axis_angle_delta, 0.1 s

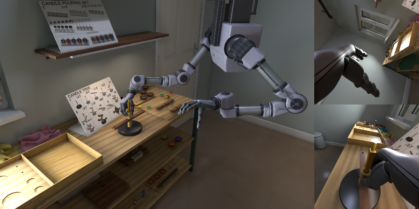R 618 -56 122, -17 36 -91, 89 46 2, 21, tips 15 26 124, 22 63 125, 5 62 126, -12 42 58, -28 40 52. L 314 365 309, 59 53 -61, -77 13 -62, 96, tips 15 12 123, 26 -105 124, 5 -106 125, -16 -106 122, -40 -102 103. Base. Camera 568 1291 851, -9 -89 -44, -100 10 1

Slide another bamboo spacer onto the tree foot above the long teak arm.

right position: 0.0 0.0 0.0; rotation: -0.71 -0.62 -0.32 0.1; gripper: 0.7; thumb: 0.0 0.6 -0.1; index: 0.0 -0.3 -0.1; middle: 0.0 -0.3 -0.1; ring: 0.0 0.0 0.0; little: 0.0 0.0 0.0
left index: 0.0 0.0 0.0; middle: 0.0 0.0 0.0
base: 0.0 0.0 0.0
